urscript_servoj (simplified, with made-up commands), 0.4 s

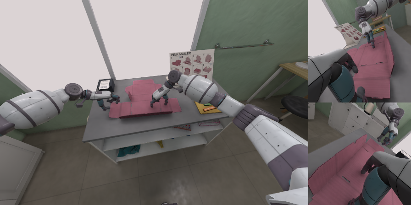R joints 75 38 -57 85 92 -74 -63, 710 -118 21, 0 0 -100, -13 99 0, 60, tips 25 2 153, 20 111 154, 8 54 92. L joints 84 57 -77 90 120 -43 -55, 721 221 50, -2 -28 -96, -43 87 -24, 28, tips 24 -25 135, 24 -92 136, 8 -54 93. Torso joints 460. Base. Head -8 49. Camera 200 -11 636, 66 -9 -75, -14 -99 0
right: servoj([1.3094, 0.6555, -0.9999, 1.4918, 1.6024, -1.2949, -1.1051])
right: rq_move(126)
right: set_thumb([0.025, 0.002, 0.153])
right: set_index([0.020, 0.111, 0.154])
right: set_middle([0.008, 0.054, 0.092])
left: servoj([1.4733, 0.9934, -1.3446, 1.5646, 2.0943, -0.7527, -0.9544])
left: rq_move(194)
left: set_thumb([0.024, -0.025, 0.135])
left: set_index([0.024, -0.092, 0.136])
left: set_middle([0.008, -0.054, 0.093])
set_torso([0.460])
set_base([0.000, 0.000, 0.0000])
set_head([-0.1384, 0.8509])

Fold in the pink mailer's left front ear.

right: servoj([1.2954, 0.6442, -1.0081, 1.4608, 1.5980, -1.2854, -1.1370])
right: rq_move(159)
right: set_thumb([0.021, 0.006, 0.153])
right: set_index([0.022, 0.109, 0.154])
left: servoj([1.5252, 1.0653, -1.4639, 1.7039, 1.9600, -0.5656, -0.5517])
left: rq_move(175)
left: set_thumb([0.021, -0.018, 0.144])
left: set_index([0.022, -0.098, 0.146])
left: set_middle([0.009, -0.054, 0.093])
set_torso([0.459])
